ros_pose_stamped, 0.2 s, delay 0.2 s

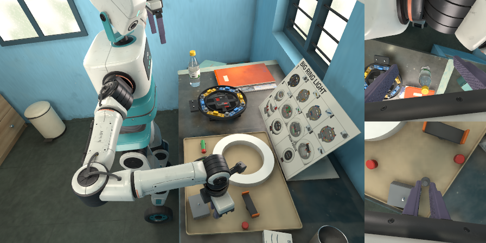R 341 -530 51, 0 1 -100, 30 -95 0, 19. L 184 223 342, 0 0 -100, -35 93 0, 128. Base. Camera 294 -822 789, -4 70 -71, 99 -6 -11
right_pose: {position: {x: 0.3408, y: -0.5305, z: 0.0507}, orientation: {x: -0.988, y: -0.152, z: -0.001, w: 0.003}}
right_gripper: {position: 0.0187}
left_pose: {position: {x: 0.1840, y: 0.2228, z: 0.3419}, orientation: {x: -0.180, y: 0.984, z: 0.000, w: 0.001}}
left_gripper: {position: 0.1280}
base: {forward: 0.0000, left: 0.0000, turn_left: 0.000}

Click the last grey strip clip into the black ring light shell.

right_pose: {position: {x: 0.3409, y: -0.5304, z: 0.0376}, orientation: {x: -0.988, y: -0.152, z: -0.001, w: 0.002}}
left_pose: {position: {x: 0.1839, y: 0.2227, z: 0.3419}, orientation: {x: -0.180, y: 0.984, z: 0.000, w: 0.001}}
base: {forward: 0.0000, left: 0.0002, turn_left: 0.000}
